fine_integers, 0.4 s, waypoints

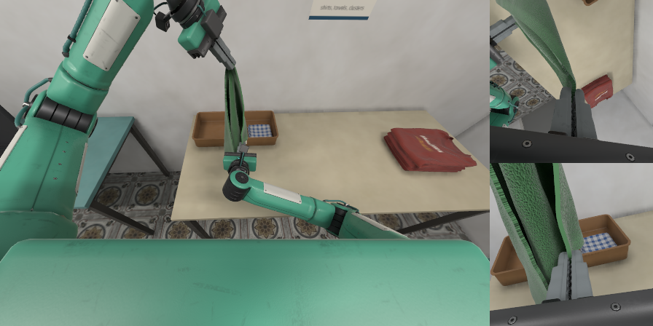R 549 12 1120, 97 -7 -25, -7 -100 1, 3. L 590 43 1405, 20 -54 -82, 77 -44 47, 2. Base. Head 0 55. Camera 128 2 1606, 57 0 -82, 0 -100 0
54900,1181,112026,24434,-705,18962,253,59011,4255,140492,22496,11704,-1043,246,0,0,0,12,9579

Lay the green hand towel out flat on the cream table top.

54465,-3772,114416,25617,4314,21112,39,58994,4145,140227,22413,11681,-1107,77,23,-8,1,13,9572
